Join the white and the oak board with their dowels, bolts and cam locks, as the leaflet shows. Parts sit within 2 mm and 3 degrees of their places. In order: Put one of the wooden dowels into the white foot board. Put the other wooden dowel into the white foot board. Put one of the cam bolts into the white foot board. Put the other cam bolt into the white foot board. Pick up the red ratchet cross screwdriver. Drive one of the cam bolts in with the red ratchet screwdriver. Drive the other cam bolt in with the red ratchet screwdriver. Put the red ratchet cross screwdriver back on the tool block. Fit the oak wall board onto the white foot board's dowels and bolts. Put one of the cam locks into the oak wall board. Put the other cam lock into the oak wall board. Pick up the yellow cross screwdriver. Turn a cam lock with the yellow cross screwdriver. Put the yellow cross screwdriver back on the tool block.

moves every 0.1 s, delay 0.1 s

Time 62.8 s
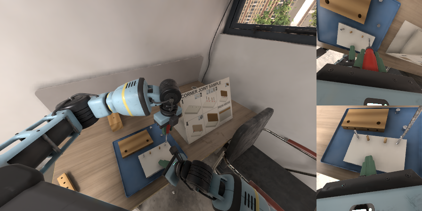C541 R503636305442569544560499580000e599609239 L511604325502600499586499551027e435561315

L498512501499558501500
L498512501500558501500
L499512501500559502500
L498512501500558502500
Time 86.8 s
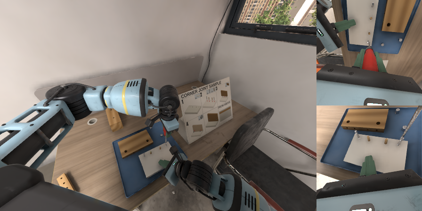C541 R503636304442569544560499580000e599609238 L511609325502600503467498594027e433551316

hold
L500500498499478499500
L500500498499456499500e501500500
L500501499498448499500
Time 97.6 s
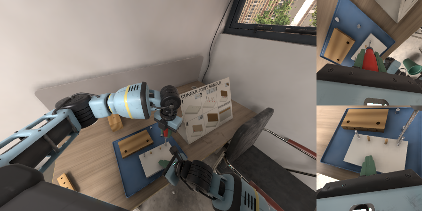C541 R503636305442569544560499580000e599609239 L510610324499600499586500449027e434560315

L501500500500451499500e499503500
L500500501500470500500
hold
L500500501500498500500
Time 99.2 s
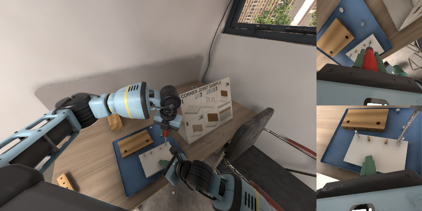C541 R503636304442569544560499580000e599609239 L510610324499600498591500459027e434560315

L500500501500519500500
L500500501500518500500
L500500501500518500500
L500500501500519501500
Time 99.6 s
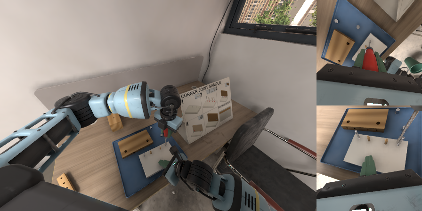C541 R503636304442569544560499580000e599609239 L510610324499600499575500434027e434559315

L500500500500519501500
L500500500500519500500
L500501501500518500500
L500501501500518500500
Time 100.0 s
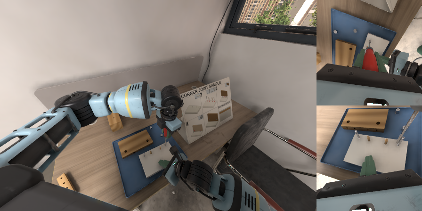C541 R503636304442569544560499580000e599609239 L510610324498600499553500415027e435558315

L500500501500519500500
L500499501500519500500
L500500501500519500500
L500500500500518500500
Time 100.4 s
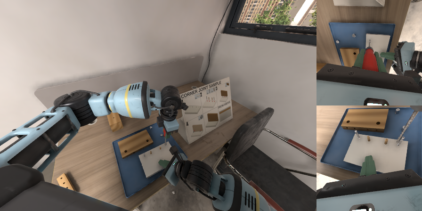C541 R503636304442569544560499580000e599609239 L510610324498600500527500404027e434557315

L500500500500518500500
L500500501500519501500
L500501501499519501500
L500501500499519500500
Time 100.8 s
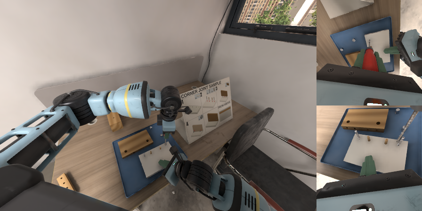C541 R503636304442569544560499580000e599609239 L510610324498600501498501400027e434557315

L500500500500518500500
L500500501500518500500
L501500501500519500500
L500500501500519500500
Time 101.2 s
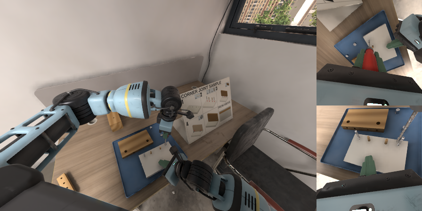C541 R503636304442569544560499580000e599609239 L510610324498600501470500405027e434556316

L500500501500519500500
L500500501500519500500
L500500500500518500500
L500500500500518501500
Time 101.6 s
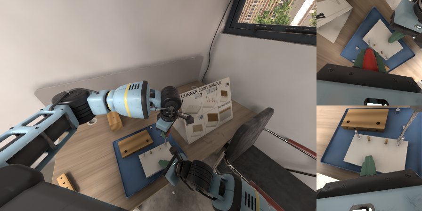C541 R503636304442569544560499580000e599609239 L510610324499600502443501418027e434555316

L500500501500519501500
L501500501500518500500
L500501501499518500500
L500501501499519500500
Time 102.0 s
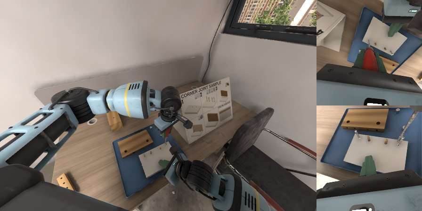C541 R503636304442569544560499580000e599609239 L510610324499600502422500437027e434555316

L500500501500519500500
L500500500500519500500
L500500500500518500500
L500500500500518500500
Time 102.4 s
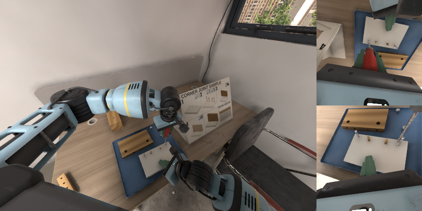C541 R503636304442569544560499580000e599609239 L510610324499600502407500462027e434554316

L500500501500519500500e499496500
L501500501500519500500
L501500501500519500500
L500501501500519500500
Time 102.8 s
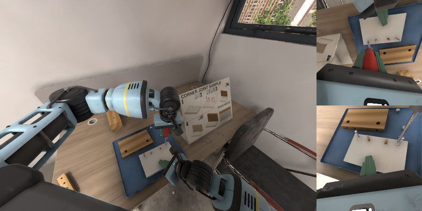C541 R504636305442569544560499580000e599609239 L510611324500600502400500490027e433553316

L500500501500518500500
L501500500500517500500
L501500500500511500500
hold
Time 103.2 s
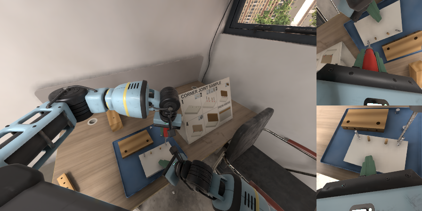C541 R503636305442569544560499580000e599609239 L510611325500600503402500518027e433553316

hold
hold
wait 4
L501501501499478499500
L501501501500456499500
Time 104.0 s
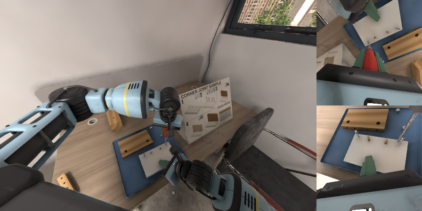C541 R503636305442569544560499580000e599609239 L510611324500600503402500521027e433553316

L500500500500448499500
L500500500500448499500
L500500501500447499500
L500500501500448499500e501501500
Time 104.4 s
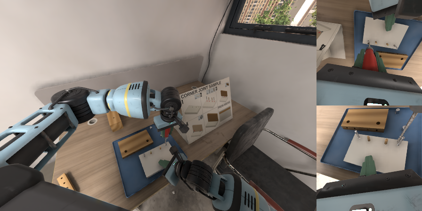C541 R503636305442569544560499580000e599609239 L510611324499600502413500451027e434555316

L500500500500448499500
L500500500500448499500
L500501500500448499500
L500501500500448500500
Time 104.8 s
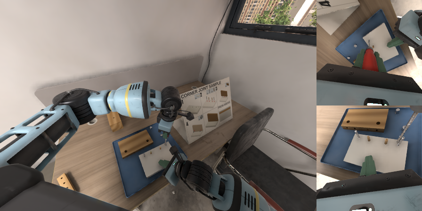C541 R503636305442569544560499580000e599609239 L510611324498600501475500403027e434556316

L500500500500447500500
L500500500500447500500
L500500501501447499500
L500500501501448499500
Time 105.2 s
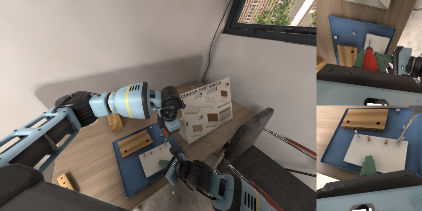C541 R503636305442569544560499580000e599609239 L510611324498600499552500415027e435559315

L500500500500448500500
L501500500500447499500
L501501500500448499500
L500501501500448499500e499504499
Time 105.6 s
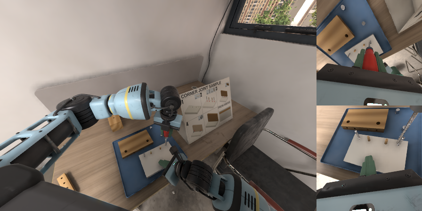C541 R503636305442569544560499580000e599609239 L511611324499600498598500478027e434562315

L501500501500447499500
L501500501500451499500
L501500501500470499500
L501500501501490500500
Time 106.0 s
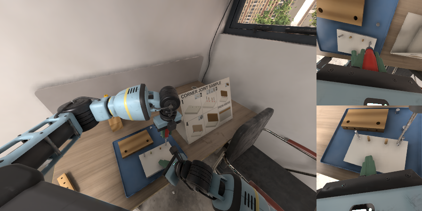C541 R503636305442569544560499580000e599609239 L511611324501600498585500553027e434564314

L500500501501498500500
hold
hold
L500492501
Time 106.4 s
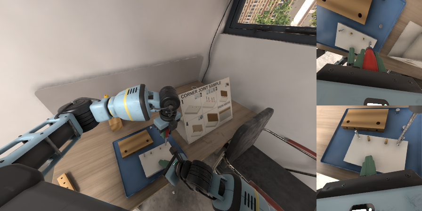C541 R503636305442569544560499580000e599609239 L511611324501600498579500561027e434565314

L500483501
L501481501500496500500
L501485501500488500500
L502489502500475500500
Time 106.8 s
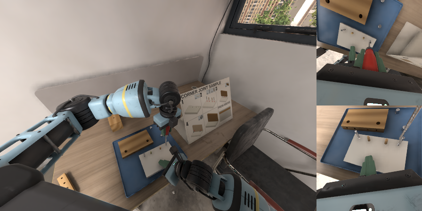C541 R503636305442569544560499580000e599609239 L511605324501600499578500563027e434562315

L503492503500465500500
L503495503500467501500
L502497502499475501500
L501499501499486500500
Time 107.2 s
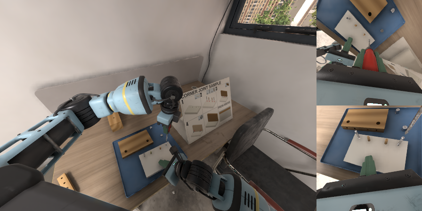C541 R503636305442569544560499580000e599609239 L512601325501600499544500590027e436561315

hold
hold
hold
hold
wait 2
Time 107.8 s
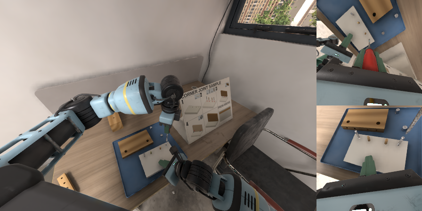C541 R503636305442569544560499580000e599609239 L512601325501600498533501594027e436562315

L500504500
L499508500
L499509500
L500508501
hold
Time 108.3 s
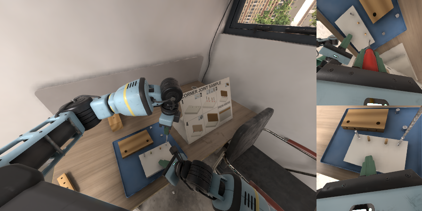C541 R503636305442569544560499580000e599609239 L512604325501600498533501594027e436563314

hold
L500503500
hold
hold
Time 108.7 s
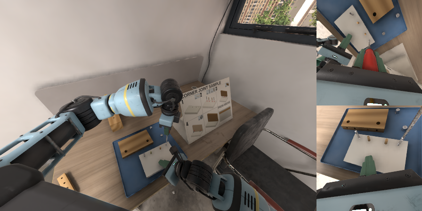C541 R503636305442569544560499580000e599609239 L512604325501600499533501594027e436563314

hold
hold
L500506501
L500508501500504500500
L500509500500524500500
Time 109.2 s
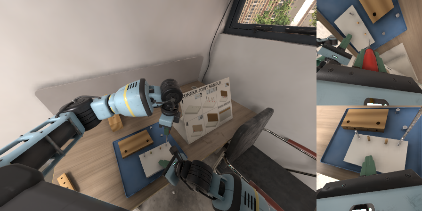C541 R503636305442569544560499580000e599609239 L512604325501600499533501594027e436563314

L500509501500545500500
L499509501500555500500
L499508501500557500500
L500507501500557500500
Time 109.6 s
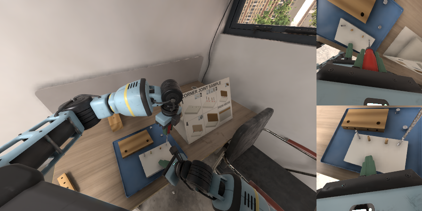C541 R503636305442569544560499580000e599609239 L512605325501600499578500563027e436562315

L500507501500558500500
L500507501500558500500
L500507501500557500500
L500507501500557500500
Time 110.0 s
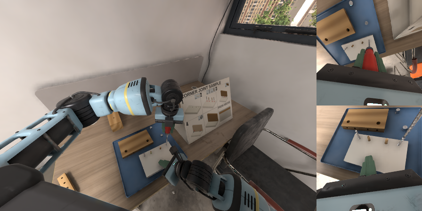C541 R503636305442569544560499580000e599609239 L512605325500600499598499481027e436559315

L500507500500557500500
L500507500500558500500
L500507501499558499500
L500507501499558499500
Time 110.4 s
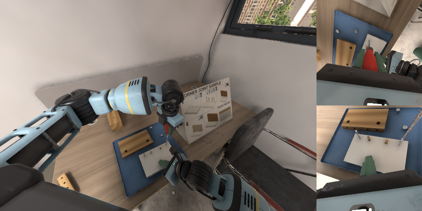C541 R504636305442569544560499580000e599609239 L512605325500600499551500414027e436557316

L500507500500557499500
L500507500500558500500
L501507500500559500500
L500507500499558500500
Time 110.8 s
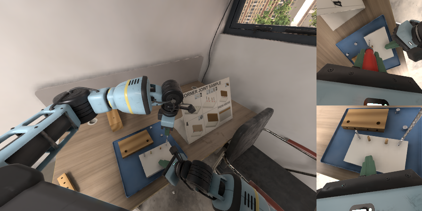C541 R504636305442569544560499580000e599609239 L512605325500600500468500405027e435555316

L500507500499557499500
L500507500499558499500
L500507500499559500500
L500507500499559500500
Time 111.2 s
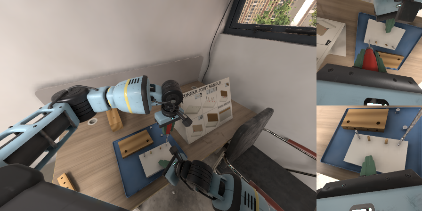C541 R504636305442569544560499580000e599609239 L512605325500600500407500463027e435553316

L500507500499557500500
L500507500499557500500e498498500
L500508501499558500500e497498500
L500508501499558500500e498499500
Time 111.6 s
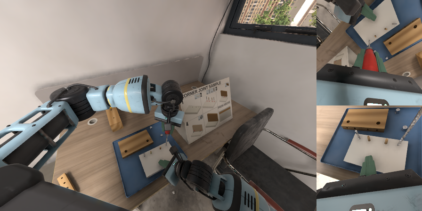C541 R504636305442569544560499580000e599609239 L512605325500600500412500547027e435552316

L500508500500554500500
L500507500500534500500
hold
hold
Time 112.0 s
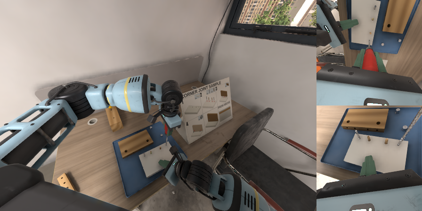C541 R503636305442569544560499580000e599609239 L512605325500600500463500593027e435550317

hold
L500507501499477500500
L500507501499453500500
L500507500500443500500
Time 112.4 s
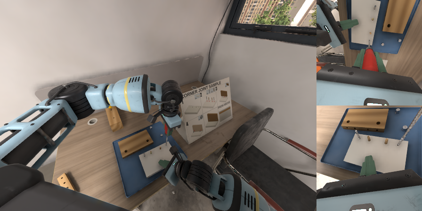C541 R504636305442569544560499580000e599609239 L512605325500600499453501588027e435551316

L500507500500442500500
L500507500499442499500
L500507500499442499500
L500507500499442500500
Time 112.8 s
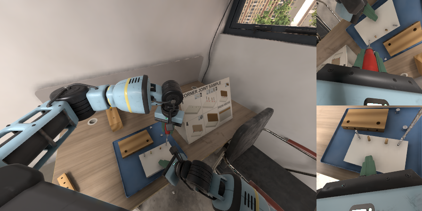C541 R503636305442569544560499580000e599609239 L512605325500600500402500521027e435552316

L501507500499443500500
L501507500499442500500
L500507500499442499500e499505500
L500507500499442499500e498505500
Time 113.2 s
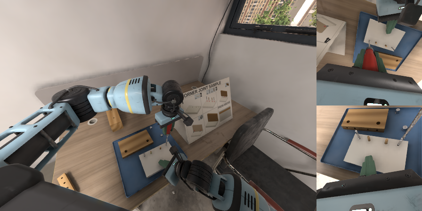C541 R504636305442569544560499580000e599609239 L512605325499600500421499439027e436554316

L500507500499442499500e499507499
L501507501499442500500e500507499
L501507501499442500500
L500507500500442500500
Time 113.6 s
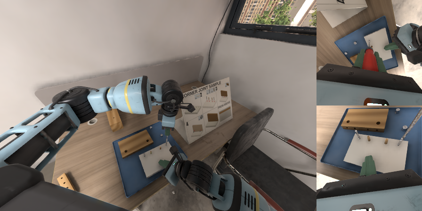C541 R504636305442569544560499580000e599609239 L512605325500600499496499400027e436555316

L500507500500442499500
L500507501500442499500
L500507501500442500500
L500507501500442500500
